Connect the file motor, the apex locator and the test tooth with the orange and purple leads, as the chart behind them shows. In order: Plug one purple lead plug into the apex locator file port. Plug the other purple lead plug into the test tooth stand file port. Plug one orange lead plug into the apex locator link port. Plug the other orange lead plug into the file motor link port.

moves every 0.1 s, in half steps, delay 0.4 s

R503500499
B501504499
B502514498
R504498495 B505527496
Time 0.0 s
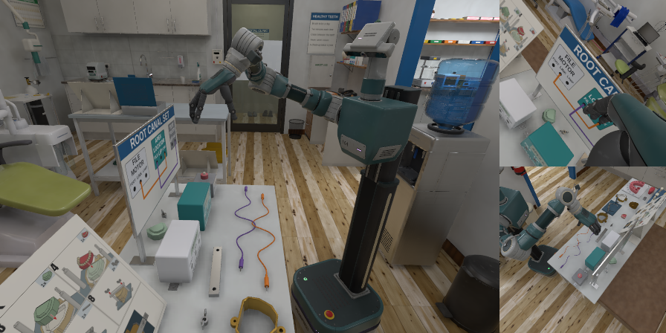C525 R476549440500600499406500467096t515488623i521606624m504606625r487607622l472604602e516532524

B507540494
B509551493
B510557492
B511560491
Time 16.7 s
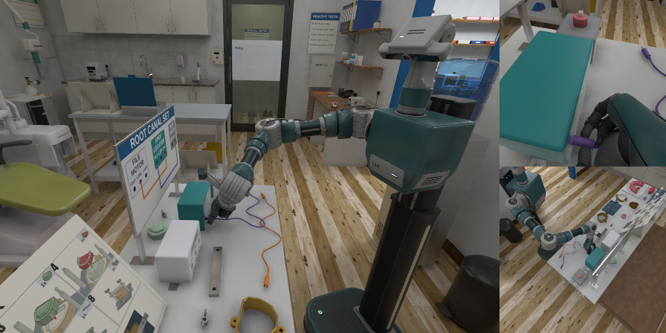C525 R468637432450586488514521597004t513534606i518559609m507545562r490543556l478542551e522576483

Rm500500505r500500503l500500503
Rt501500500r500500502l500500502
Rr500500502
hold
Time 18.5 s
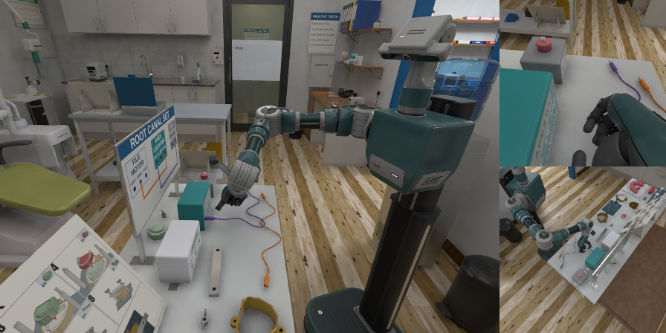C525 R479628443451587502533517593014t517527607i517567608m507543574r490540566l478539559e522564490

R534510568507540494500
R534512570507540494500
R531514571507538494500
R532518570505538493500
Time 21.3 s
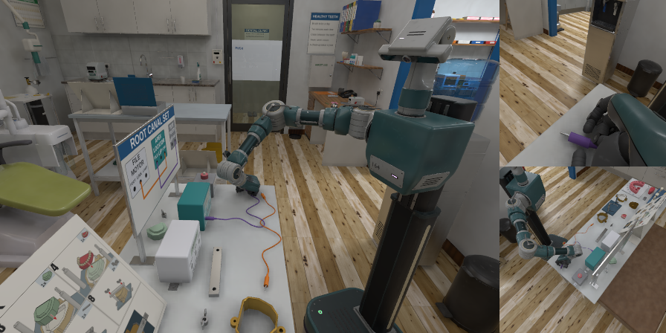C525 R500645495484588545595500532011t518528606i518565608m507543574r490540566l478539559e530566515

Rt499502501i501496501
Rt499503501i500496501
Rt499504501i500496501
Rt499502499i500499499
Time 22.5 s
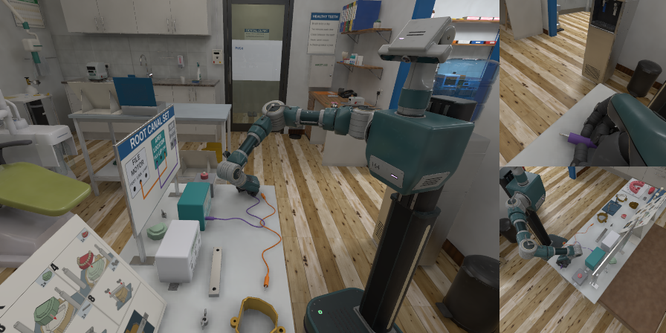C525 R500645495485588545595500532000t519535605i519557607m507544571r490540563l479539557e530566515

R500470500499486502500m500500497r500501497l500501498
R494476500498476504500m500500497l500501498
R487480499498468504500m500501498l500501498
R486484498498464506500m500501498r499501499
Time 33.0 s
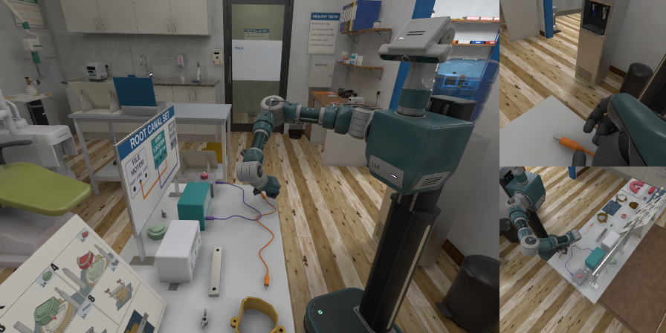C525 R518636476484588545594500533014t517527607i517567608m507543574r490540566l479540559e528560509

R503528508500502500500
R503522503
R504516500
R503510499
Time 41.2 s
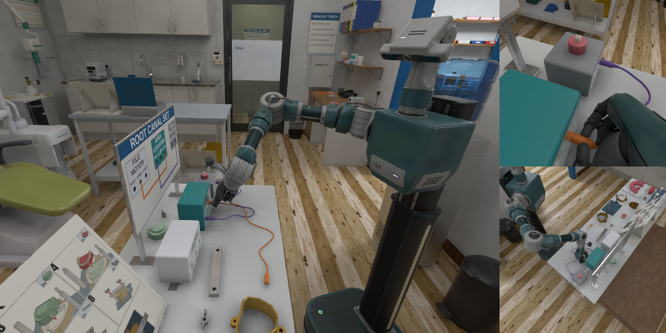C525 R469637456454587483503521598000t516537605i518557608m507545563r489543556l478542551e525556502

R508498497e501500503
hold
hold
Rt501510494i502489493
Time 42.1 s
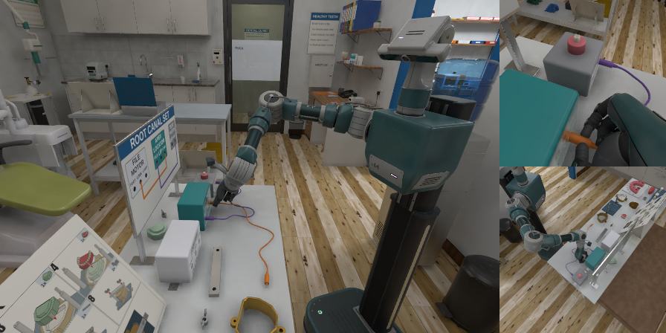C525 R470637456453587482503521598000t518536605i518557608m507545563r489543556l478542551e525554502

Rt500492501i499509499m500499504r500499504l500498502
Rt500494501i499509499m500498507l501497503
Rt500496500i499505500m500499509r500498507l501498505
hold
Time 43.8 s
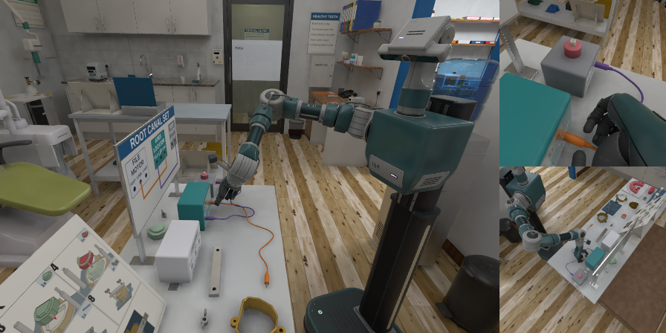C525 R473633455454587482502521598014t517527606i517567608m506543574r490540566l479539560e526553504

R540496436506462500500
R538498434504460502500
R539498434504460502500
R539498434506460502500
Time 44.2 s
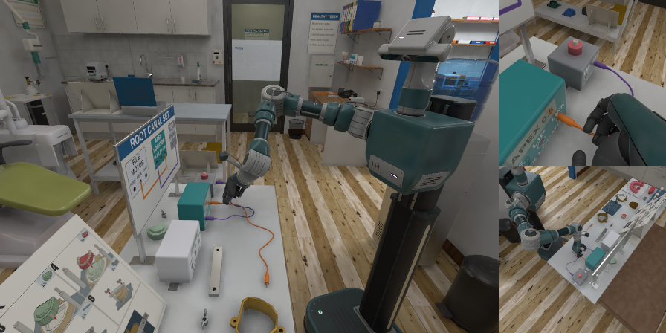C525 R481628447457587477486519597014t517527606i517567608m506543574r490540566l479539560e526549504

R539500434506460502500e493488465
R539502434503460503500
R540502434503460503500
R540504436503462503500
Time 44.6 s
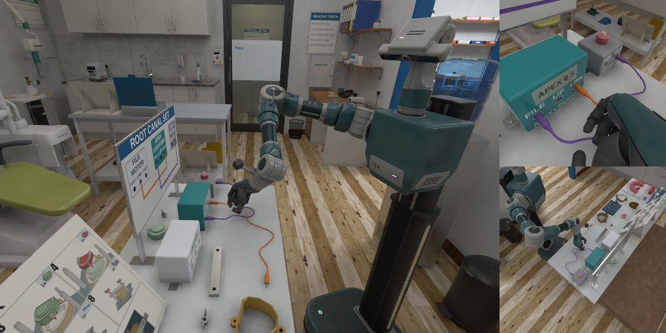C525 R489628433464588469458515590014t517527606i517567608m506543574r490540566l479539560e525548498

R538506436505462504500
R538508434505460504500
R539510432502460505500
R538510434500460504500
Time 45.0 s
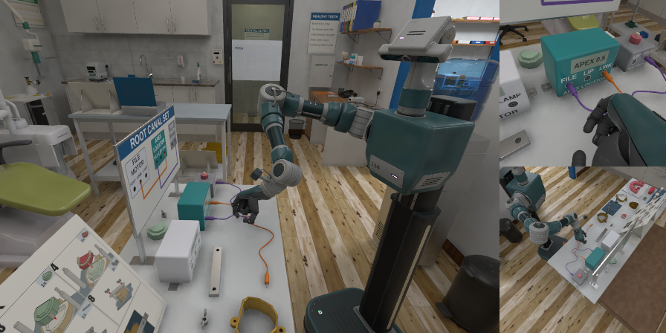C525 R497629419472588462434511574014t517527606i517567608m506543574r490540566l479539560e523546490

R538510436500460504500
R539512434502462505500e497502460
R538514434502462505500e499504456
R538514434500462504500e500508459
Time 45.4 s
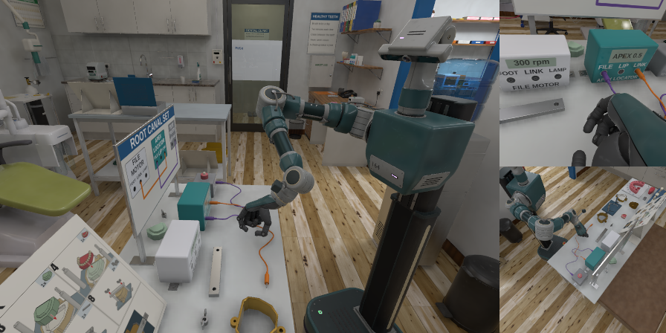C525 R505631405480588458415506552014t517527606i517567608m506543574r490540566l479539560e522547482

R535514443500464504500
R528510453500470504500
R519506469498480504500
R511502485
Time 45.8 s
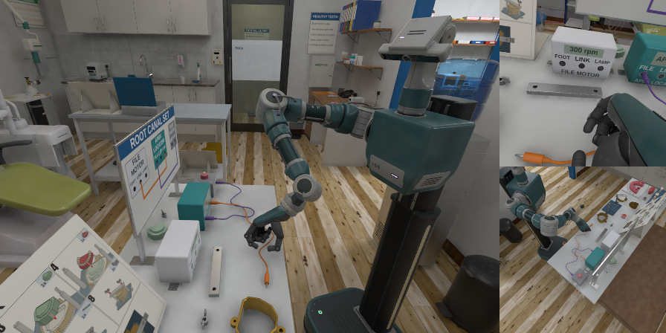C525 R513634391490589455404502526014t517527606i517567608m506543574r490540566l479539560e522548473

R504500495
hold
hold
R494510489500502500500
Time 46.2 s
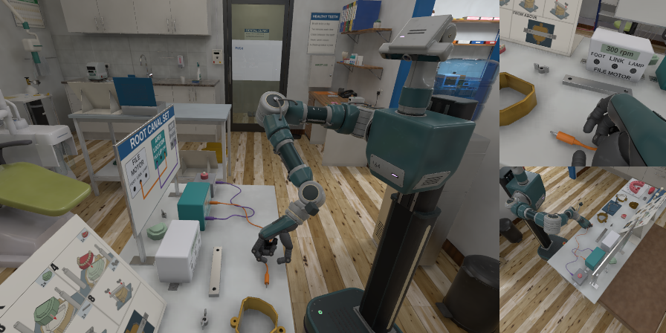C525 R518636383496588454400500508014t517527606i517567608m506543574r490540566l479539560e522550467

R486522477e498532490
R484530472500502500500e497554492
R486530477500502500500e494558500
R493528486
R500526496e500542506
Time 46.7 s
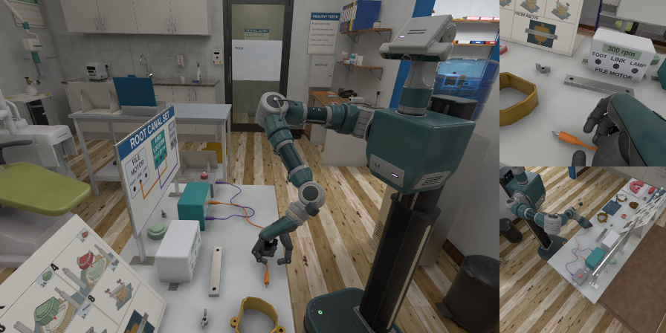C525 R517636382496588453400500508014t517527606i517567608m506543574r490540566l479539560e522551466

R503518497
R502512501
hold
hold
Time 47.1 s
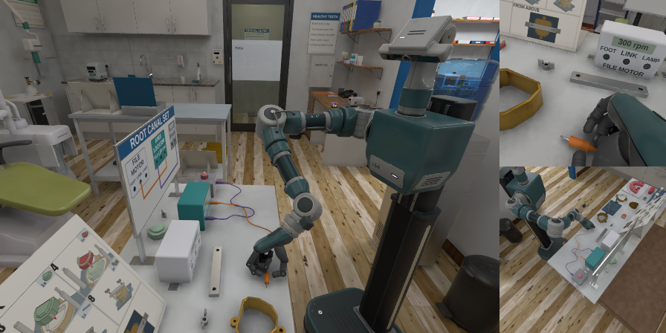C525 R514643377496588453400500509014t517527606i517567608m506543574r490540566l479539560e521561465

hold
Rt499505500i500496500
hold
Ri500496500
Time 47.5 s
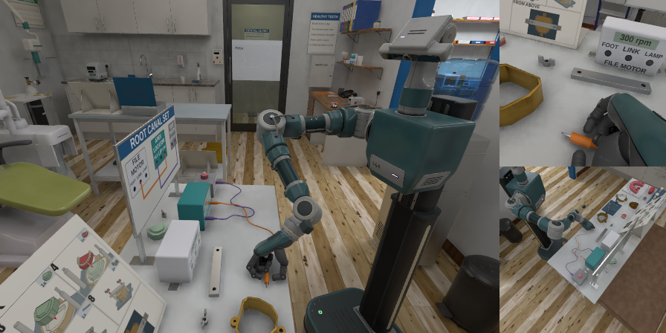C525 R514645377496588453400500509014t518527606i517567607m506543574r490540566l479539560e521565466

R503506499i500496501
Ri500496501
Rt499502501i500496501
Rt500503501i501496501
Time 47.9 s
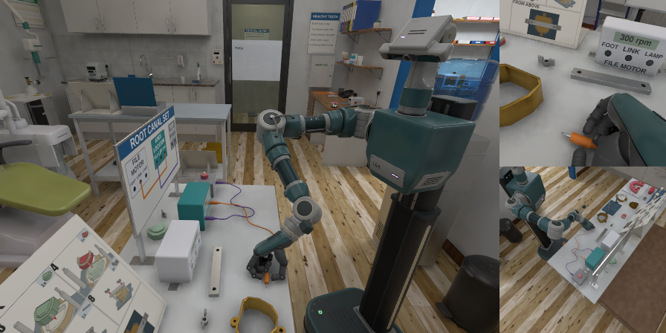C525 R514645377496588453400500509009t518530606i518564607m506543574r490540566l479539560e521565466

Ri501495500
Rt500503500i501495500
Rt500501499i500498499
Rt500505497i501495497m500500497r500500498l500501498
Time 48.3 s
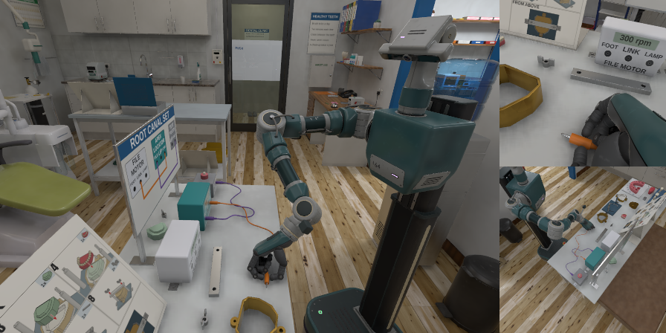C525 R514645377495588453400500509005t518532606i518560607m506543574r490540566l479539560e521565466

Rt500510494i501491494r500500497l501500497
R504502500t500511495i501490495m500500497l501500497
R504496500t501511495i502489495m500500497r500500497l501500497
R504488500m500500497r500500497
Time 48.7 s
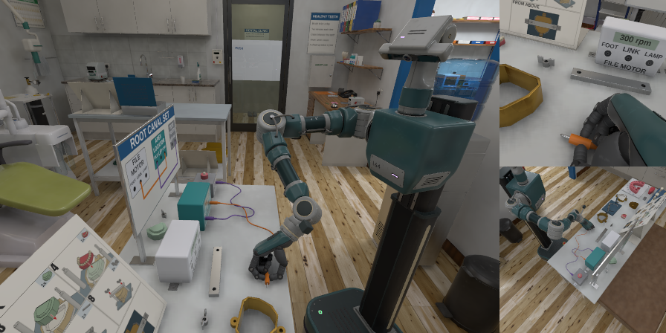C525 R514645377495588453400500509002t518534606i519557608m506543574r490540566l479539560e521565466

R504478500t501510496i502491496m500500497l500500498
R504472500500504500500t500506498i500494497m500500497r500501497l500500498
R502468501500508500500t500505498i499495498m500500497l500500498
R494468504501514498500m500500497r500501497l500501498
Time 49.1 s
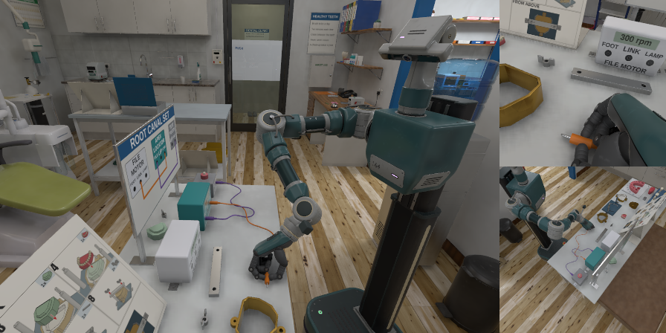C525 R514645377496588453400500509000t518535605i519556607m506544570r490540563l479539556e521565466

R486472507500524496500i501495497m500500497
R479478509500532496500m500501498r500501498l500501499
R476482512500536496500
R474482511498536495500
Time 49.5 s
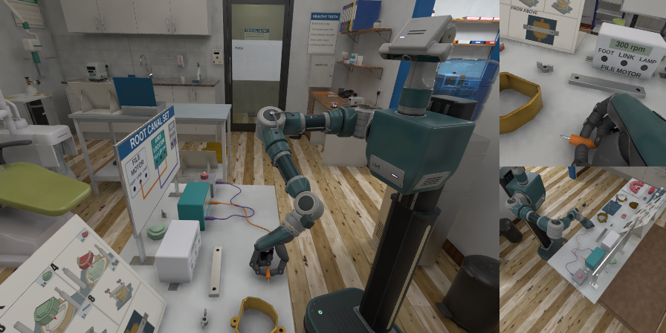C525 R514640377495588453401500512000t517535606i519556608m506544566r490541559l479539553e521561466

R474484511498538495500t501505498m500501499r500501499l500501499
R472486510500538496500
R472490510499538497500
R471492512497538497500
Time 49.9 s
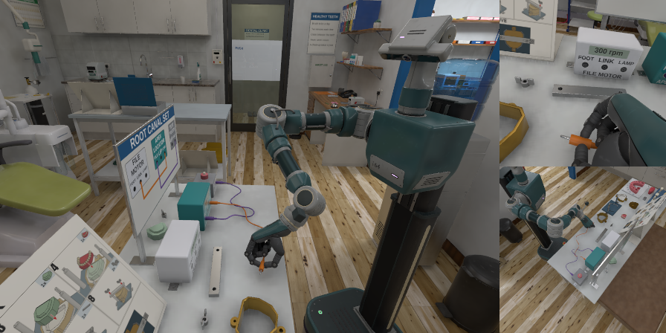C525 R510635379488588455406503533001t517535606i519557608m506544563r490542557l478541552e521560465

R474494511497538497500
R474496511497538497500
R474498511497538497500
R471500512497538497500
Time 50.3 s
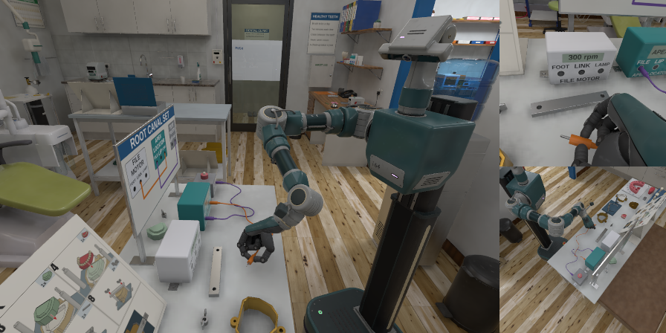C525 R503632382479588458418507557002t518535606i519556608m506545563r490543556l478542551e522560463

R472504510496538498500
R472506510496538498500
R474510511496538498500
R474512511496538498500
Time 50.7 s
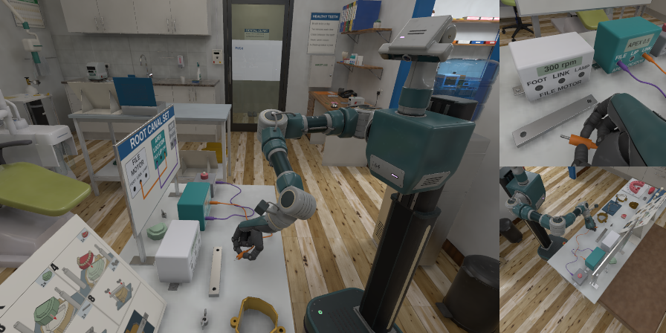C525 R496631385470588463438511577002t518535606i519556608m506545563r490543556l478542551e522563460

R472512510494538500500
R472514510494538500500
R474516511496536500500
R476514510496532500500
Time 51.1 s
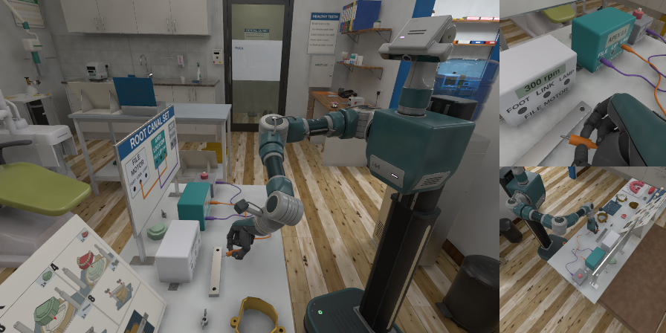C525 R489632388462588470462515591002t518535606i519556608m506545563r490543556l478542551e523566456

R482512508497526501500
R490508504497518501500
R497502501
R502500501500502500500
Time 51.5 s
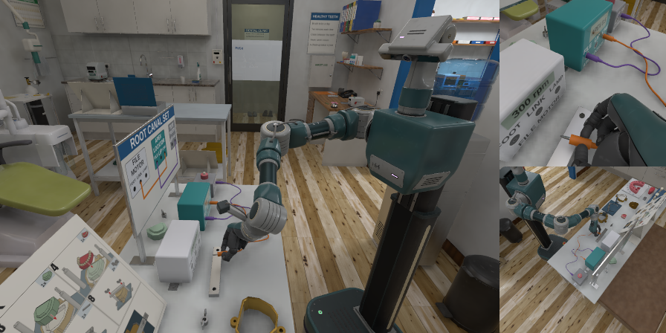C525 R483635390455587478488519598002t518535606i519556608m506545563r490543556l478542551e525570452

hold
hold
R490498498500506500500
R478498500500510500500
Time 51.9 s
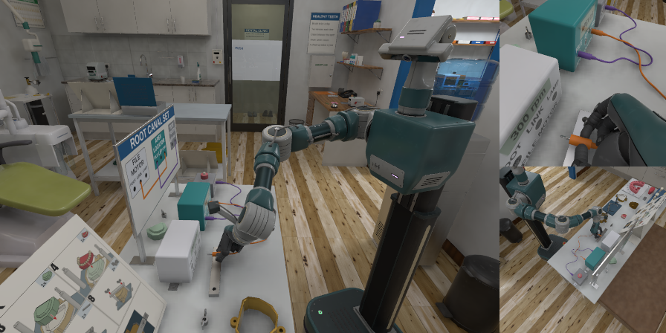C525 R480637392453586482502521598002t518535606i519556608m506545563r490543556l478542551e526572449

R474498500500510500500
R476498501500510500500
R480498500e509514484
R484498502e506516492
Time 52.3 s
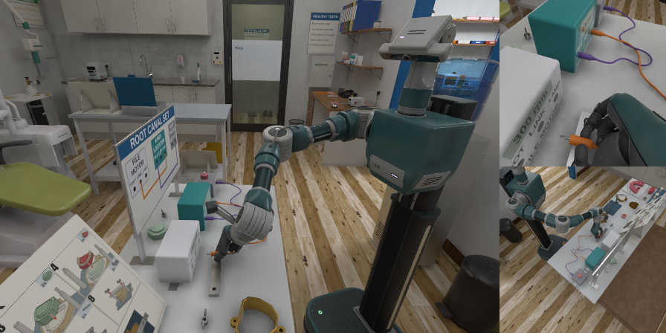C525 R478637392452586484505521598002t518535606i519556608m506545563r490543556l478542551e526572448

R488500502
R492498499
R494498500
R496498500
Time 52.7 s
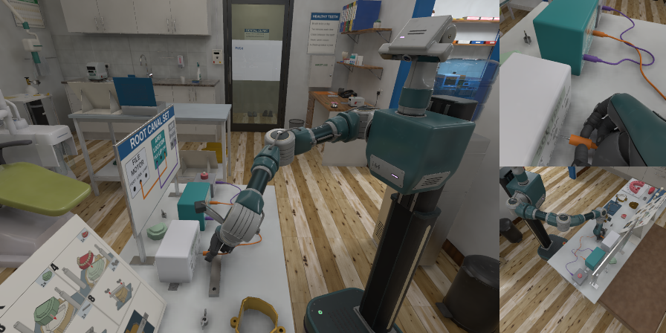C525 R473637392452587487510521597002t518535606i519556608m506545563r490543556l478542551e528574444

hold
Rt502506497
R500500500t502507497i501493497
Rt502508496i501492495
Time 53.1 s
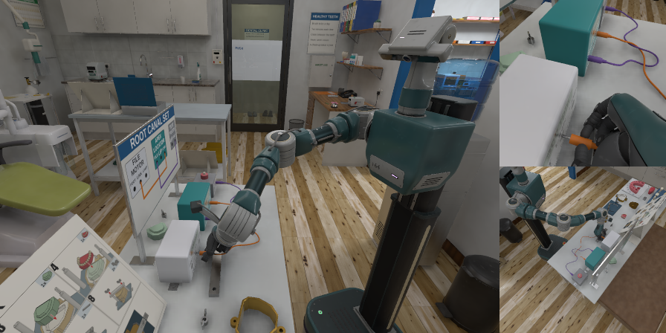C525 R470637392452587486510521597002t518535606i519556608m506545563r490543556l478542551e528575443

Rt502509496i502491495
Rt502513494i502488493
Rt503519489i504483488m500500501
Rt503520488i502480486
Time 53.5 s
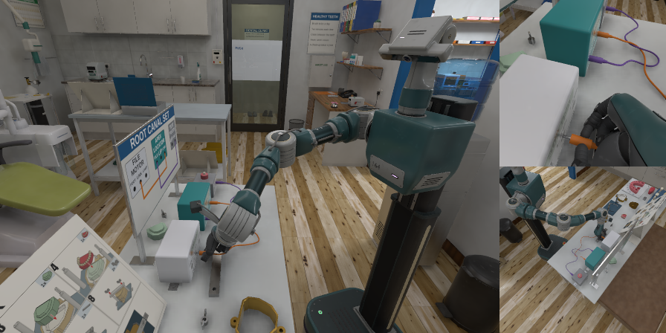C525 R470637392452586486510521597001t518535606i519556608m506545563r490543556l478542551e528575443

R496496498t504521487i501478483
R496496500t504517490i503482488m500500499
R491496501t504513494i503487492r499501499
R487496501t503515492i503485490
